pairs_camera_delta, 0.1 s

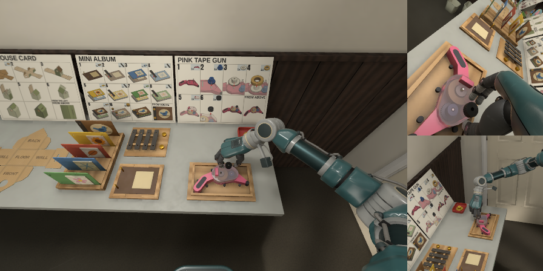R 98 110 717, 1 62 79, -100 -4 4, 35, tips 15 22 125, 23 71 125, 6 72 125, -10 40 66, -22 39 60. Base. Head 0 52. Camera 685, 0 -61 -79

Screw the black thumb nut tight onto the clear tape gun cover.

position x=-1 y=-1 z=+0 rotation rx=-0.1 ry=-18.2 rz=-22.4 grip=-1 thumb thumb_x=+0 thumb_y=+0 thumb_z=+0 index index_x=+0 index_y=+0 index_z=+0 middle middle_x=+0 middle_y=+1 middle_z=-1 ring ring_x=+0 ring_y=+0 ring_z=+0 little little_x=+0 little_y=+0 little_z=+0 | base forward=+0 left=+0 turn_left=+0.0
